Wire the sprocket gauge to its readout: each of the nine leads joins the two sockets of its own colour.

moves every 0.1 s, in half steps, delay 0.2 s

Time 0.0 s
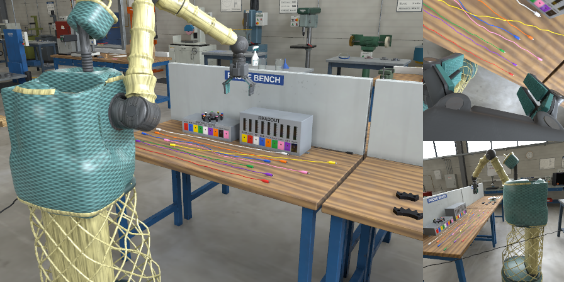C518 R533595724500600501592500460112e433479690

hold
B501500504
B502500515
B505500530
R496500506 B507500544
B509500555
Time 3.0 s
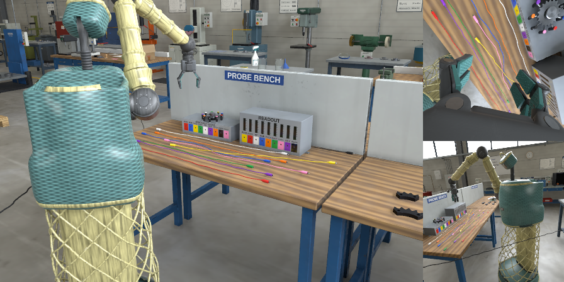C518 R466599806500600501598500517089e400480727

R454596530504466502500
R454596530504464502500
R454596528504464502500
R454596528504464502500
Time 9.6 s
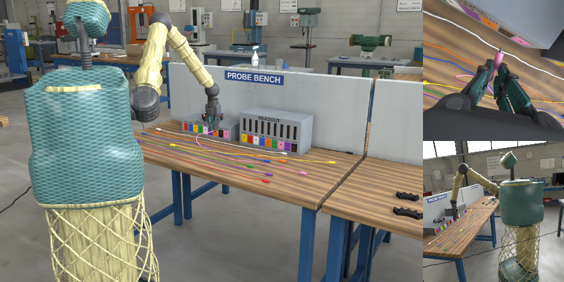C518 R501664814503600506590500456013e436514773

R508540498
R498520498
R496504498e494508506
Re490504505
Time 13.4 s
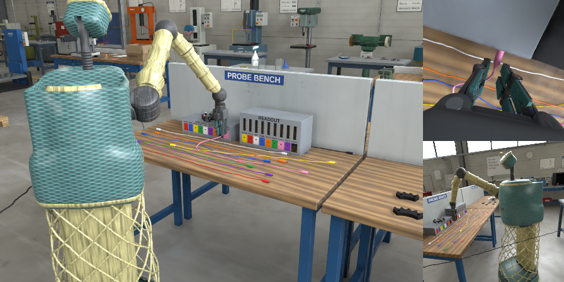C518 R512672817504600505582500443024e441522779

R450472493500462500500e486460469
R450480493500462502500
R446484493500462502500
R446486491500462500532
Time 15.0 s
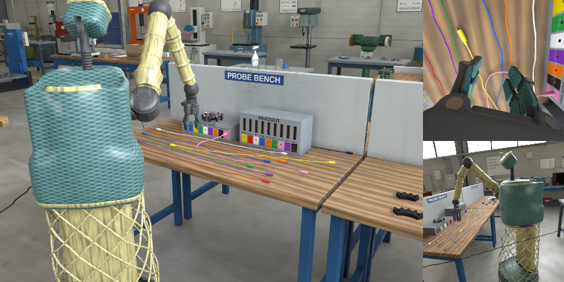C518 R466661809496600507587500549056e437498758

R446506491500462502500e498496496
R448510491500462502500
R446516491500464502500
R450526491500464500500
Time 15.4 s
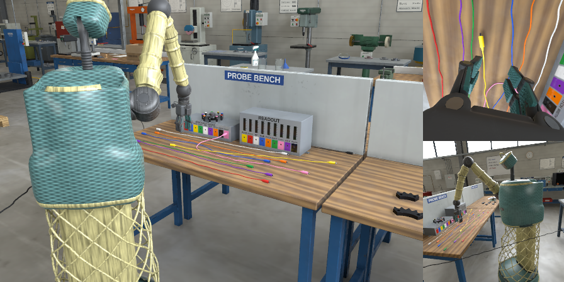C518 R456662807495600506573500569056e437496756

R456538494500466500500
R468544496500476502500
R486542497500488502500
R498530498
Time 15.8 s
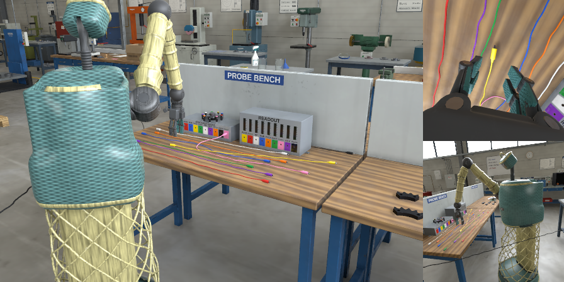C518 R445667805493600504552500586056e437499759

R500514498
hold
hold
hold
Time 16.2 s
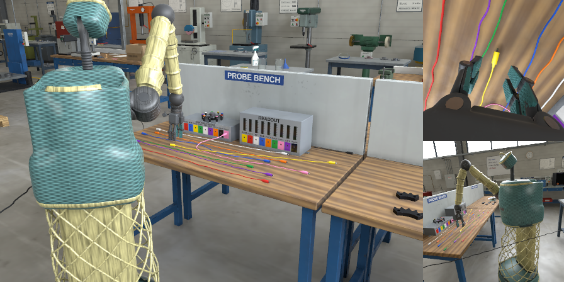C518 R443674805492600504547500588056e440504763

hold
hold
hold
R502520498502496500468
R506542498502492500500
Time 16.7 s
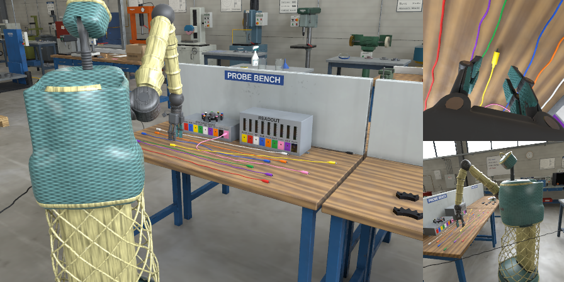C518 R443674805492600504547500588056e440504763

R506552498500492500500
R502546500
R498532498
R498518498
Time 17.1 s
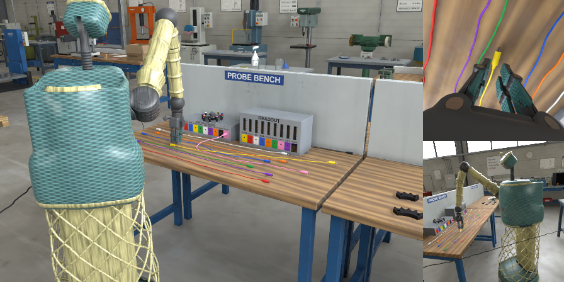C518 R444681805492600504543500590024e445509768

R500508500
R500504500
R500504500500500500490
R500504500500500500490
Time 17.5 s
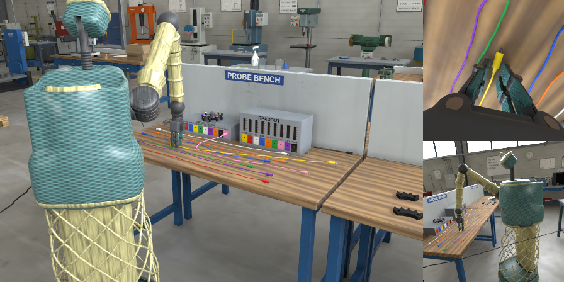C518 R444686805492600504543500590024e446513771

R500504500500500500490
R500504500502500502485
hold
hold
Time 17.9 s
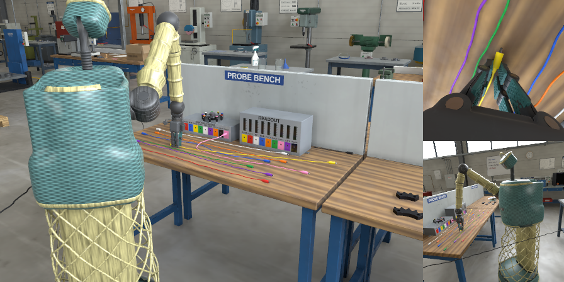C518 R444686805493600504543500590014e445513771

R500504500500500500500
hold
hold
hold
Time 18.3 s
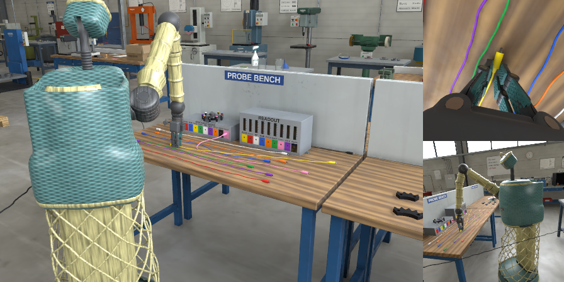C518 R444686805492600504543500590014e446513770

hold
hold
R500480502500502500500
R502456504500508500500
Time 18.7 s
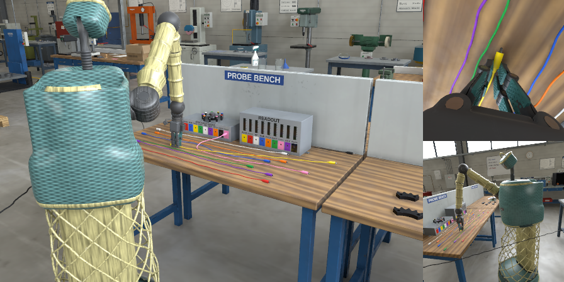C518 R444686805492600504543500590013e446513771

R503446510500520500500e470460470
R505450516500532500500e459466476
R507456522500538500500
R509458524500538500500
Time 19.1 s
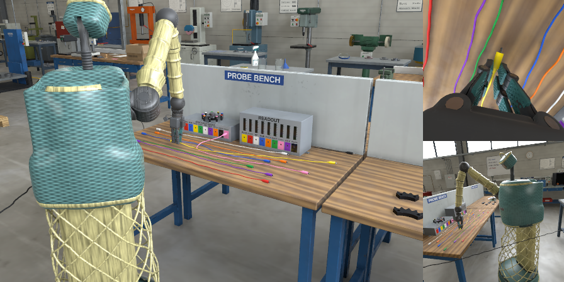C518 R445679806493600505549500587013e443507766

R509462522500538500500
R507462520500538500500
R509466524500538498500
R509472528500540498500
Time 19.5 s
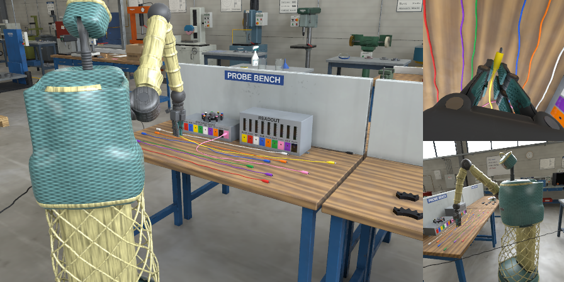C518 R447670811494600507572500570013e435502762

R510478531500540500500
R512480533500538500500e448508507
R514482533500538500500
R512486537500538500500
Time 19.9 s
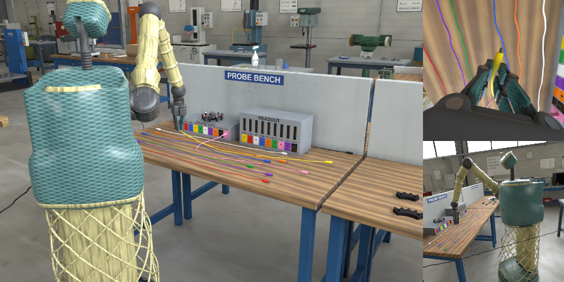C518 R448663816496600508589500546013e424501761

R514492537500538500500
R516496539500540500500
R516498543500540498500
R516502541500538498500
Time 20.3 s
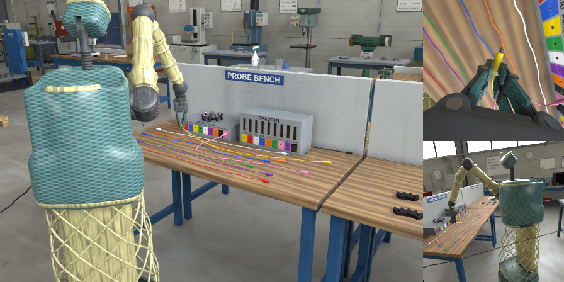C518 R451660824498600508598500519013e414504764

R514502541500538500500e459538526
R516504541500538500500
R516508541500538500500
R514510539502538500500
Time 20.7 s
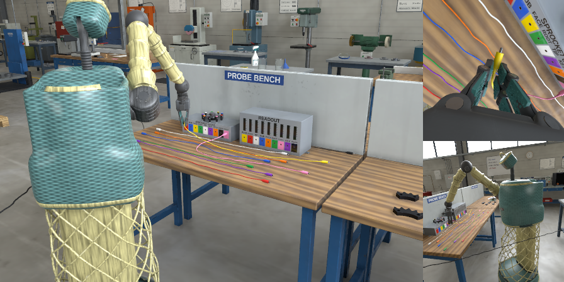C518 R455661832501600508600500493013e405511769

R514516537502540498500
R514522535500538498500
R512534533500536500500
R511544529500532500500e488556531
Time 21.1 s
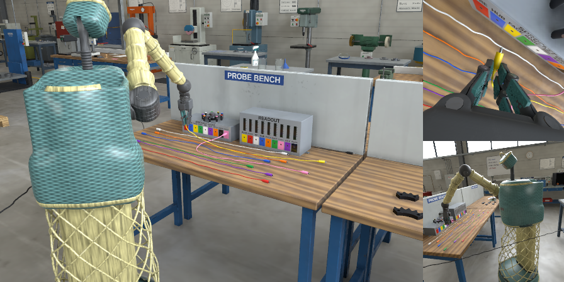C518 R458663842503600507592500462013e399521775

R507546514502520500500e495546526
R502538504e503528516
R500520498e506510506
Re502502502
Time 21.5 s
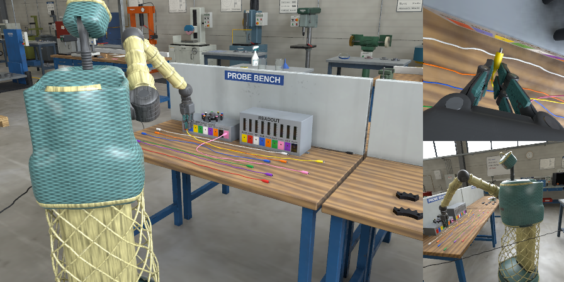C518 R460672847504600506582500442013e397532781

hold
R498500500
hold
hold
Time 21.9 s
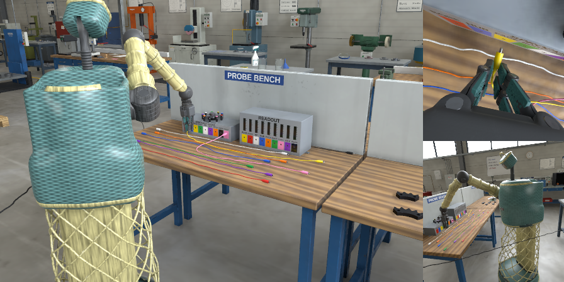C518 R460674847504600507581501442013e397533782

hold
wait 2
R504500506498500500500
R509502513
R511502515
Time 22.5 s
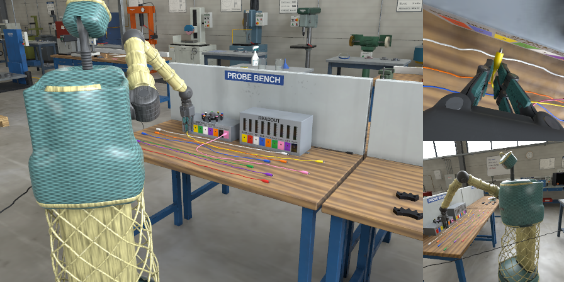C518 R460674847504600507582501442013e397534782

R509502513
R509498515
R509498516502500498500
R511498517
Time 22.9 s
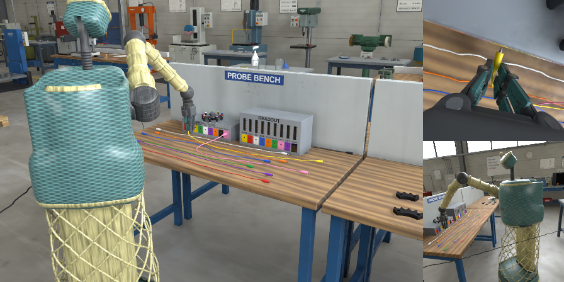C518 R462675850504600506582500442013e399536784

R513498519504500496500
hold
hold
R504498506
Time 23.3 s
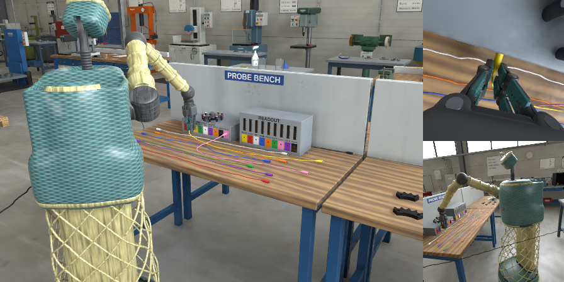C518 R463675852504600505581500442013e400538785

R502498502502500500500
hold
hold
R500498500
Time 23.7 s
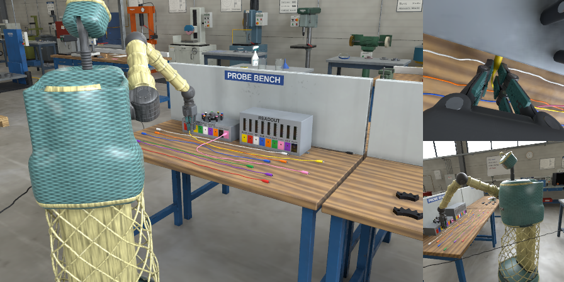C518 R464675853505600506582500442013e400537785

R498498498
hold
hold
R498496498500500500511
hold
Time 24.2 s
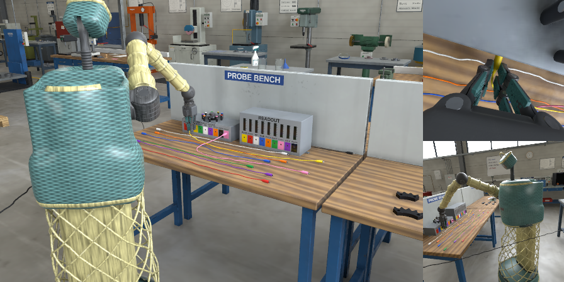C518 R464675853504600506582500442013e400537785

hold
hold
R496490498
R488468491500496500500
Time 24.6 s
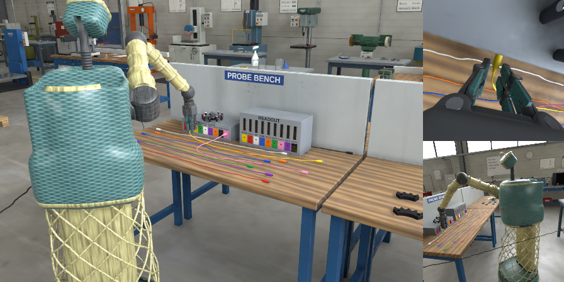C518 R464675852504600506582500442024e400537784

R474454491500488500500
R458456494500474500500
R450466501500466500500e479470477
R450474507498462500500
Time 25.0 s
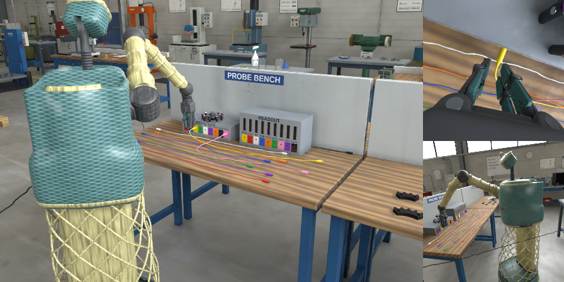C518 R460668851504600507585500447024e398532782

R451478513498462500500
R453482522500462500500
R452488528500462500532
R454492532500462500500
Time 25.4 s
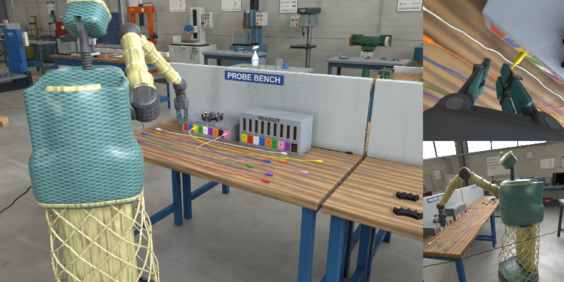C518 R449663853503600507596499473024e394526777

R454494536500462502500
R458496538500462502500e506506504
R458498540500462502500e504510506
R458498542500462500500e506512508
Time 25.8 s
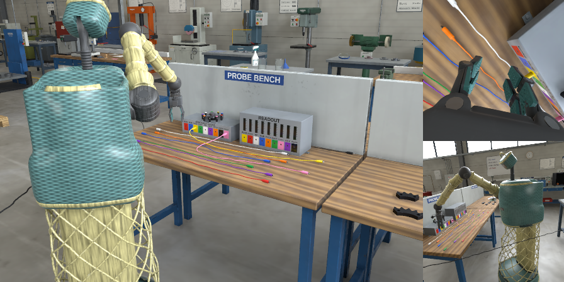C518 R440661859501600507600499498056e395525776

R458498544502462500500e507512510
R460500542502462502500
R460502542500462502500
R458504542500462500500
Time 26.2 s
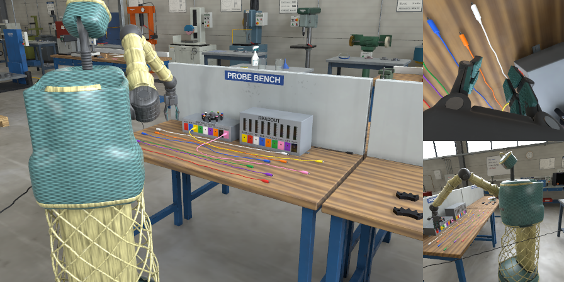C518 R430661869498600507595500530056e395528778

R458506542502462500500
R456506540502462502500
R460510538500462502500
R460516536500462500500e503534518
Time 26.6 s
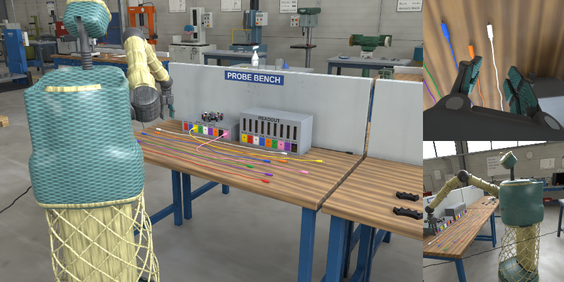C518 R421662878496600507583500556056e398532781

R460526534502464500500e501536518
R460540528502466500500e505542522
R473544519500476502500e507540520
R488544507500488502500
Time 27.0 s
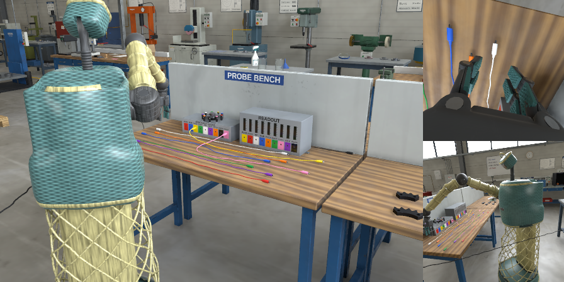C518 R412666885494600505565500576056e399539785

R496530502
R500512498
R500500498
hold
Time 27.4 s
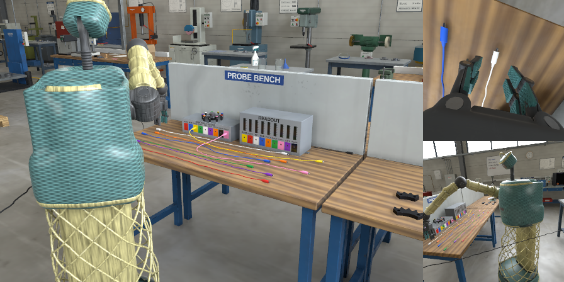C518 R410674887493600504558501582056e400546789

hold
hold
hold
hold
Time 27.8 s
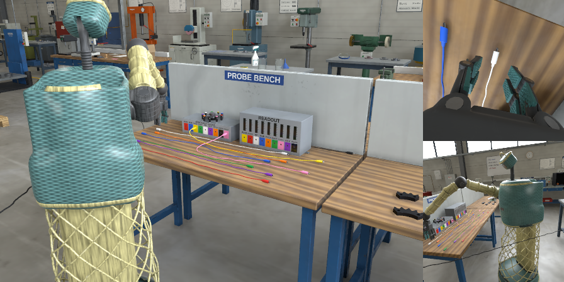C518 R410674887493600505558501582056e400546789

hold
R500522498500498500468
R498542496502494498500
R498552496
R500544498500498500500
R500532498
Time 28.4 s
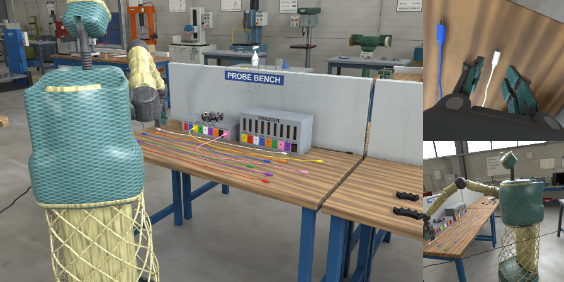C518 R410679887493600505556500583037e401548790

R500520500
R498508500
hold
R500508500500500500490
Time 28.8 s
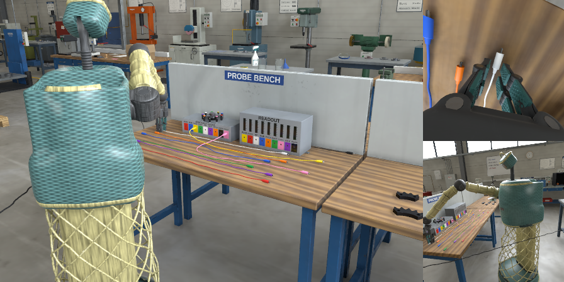C518 R410685887493600504556500583024e401553792

R500506500502500500490
R500506500502500500490
R500506500500500502493
R500506500500500502493
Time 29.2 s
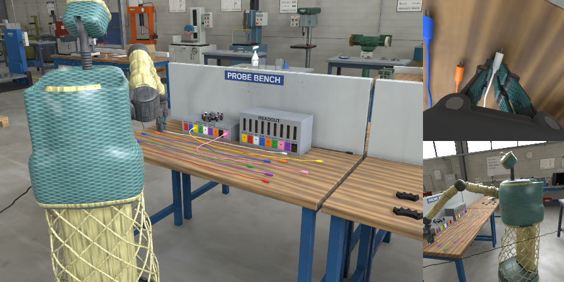C518 R410686886494600504556500583015e401553792

R500506502502500500493
hold
hold
R500482500500502502500
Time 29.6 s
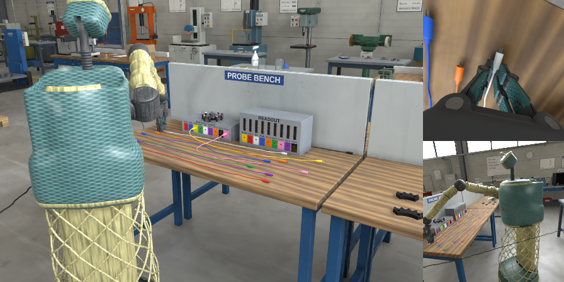C518 R410686886493600505556500583013e401553792

R504456496500506502500e491468485
R517430487500518500500e487448477
R527424473500532498500
R534428470500538500500
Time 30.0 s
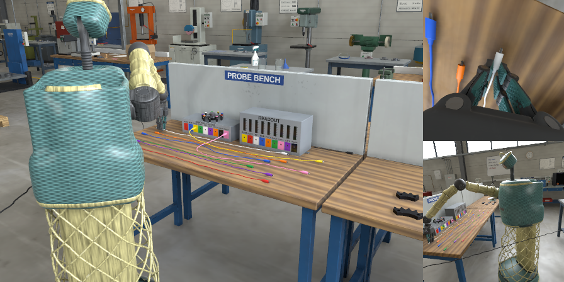C518 R411682887493600505557500582013e401549790

R538442468498538500500
R546456466498538500500
R548464458498540498500
R553474453500540498500e489466477
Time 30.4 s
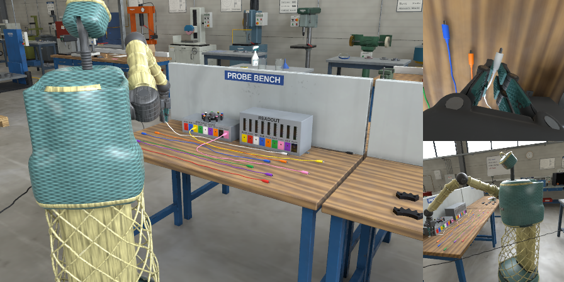C518 R416668881494600507574500567013e399536784

R555480451500538500500e491472482
R559490449498538500500e499476484
R559494449498540500500e503478488
R561498447500540500500e503480488
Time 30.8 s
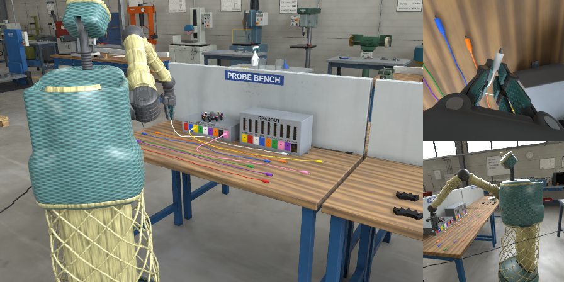C518 R429661871497600508592500540013e398528779

R561498445500538498500e503482490
R563500443498538498500e504486492
R561498445498540500500e506488492
R563500447498540500500
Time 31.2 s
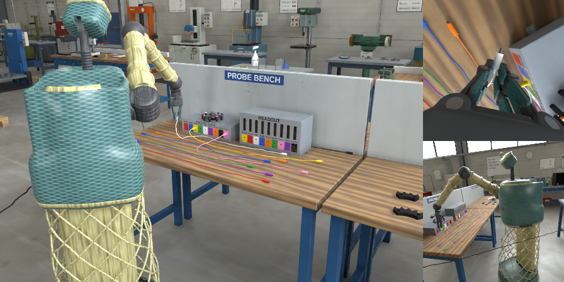C518 R440661861499600509599500515013e399524777

R561500447500538500500
R563502447500538498500
R561506449498540500500
R563512453498538500500e512508509
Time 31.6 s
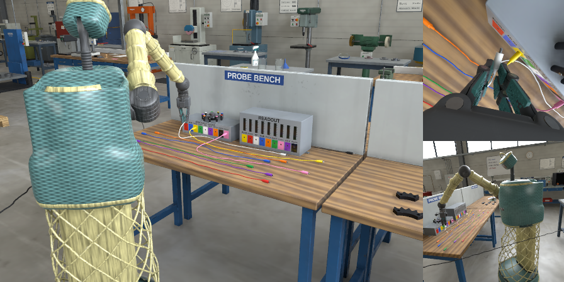C518 R456661848501600508598500482013e402521775

R562520459500538500500
R558538467500536498500
R549552477498530498500
R529552489498518500500
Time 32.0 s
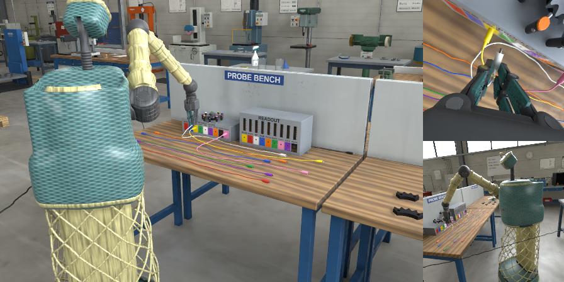C518 R469663838503600507589501455013e406521776

R510542497
R500522498
R498506498502500498500
R498498500
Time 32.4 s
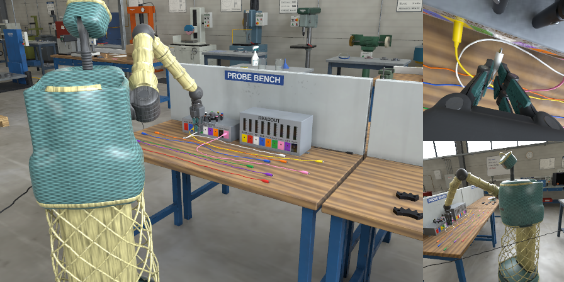C518 R476674836504600505582500442013e411528782

hold
hold
hold
hold
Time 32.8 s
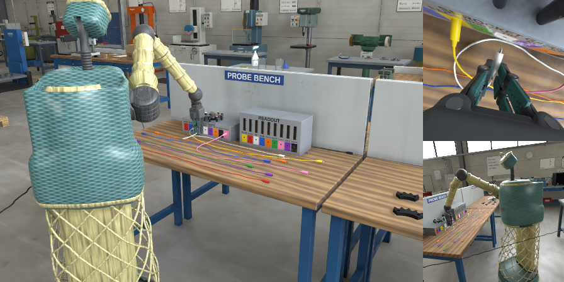C518 R476675835505600506581500442013e411528782

hold
hold
hold
R504500508
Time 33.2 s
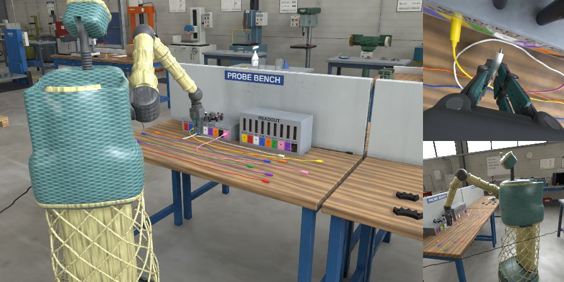C518 R476675835505600506582500442013e411528782

R509498516500500502500e502514508
R511500517e502514508
R509500515e504510506
R509500513e506506504
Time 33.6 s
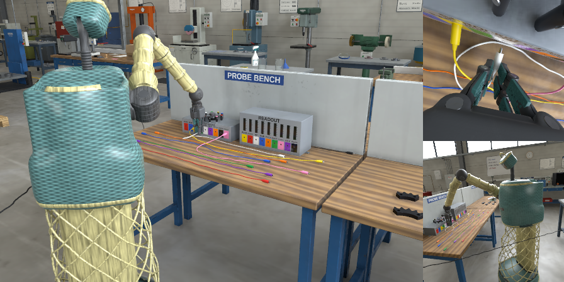C518 R477675837505600506582500442013e411529783

R509498513502500498500e506506504
R509498516e506506504
R511498519e506506504
R509498516e506502502
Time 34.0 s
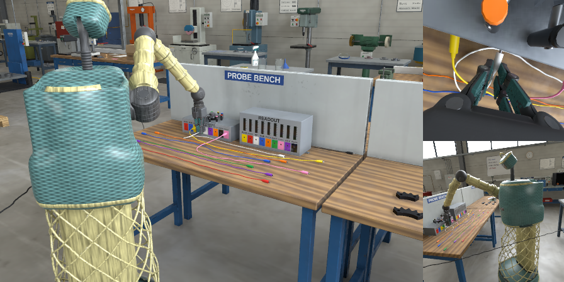C518 R479675840504600506581500442013e412531784

hold
R504498506
R500498502502500498500
hold
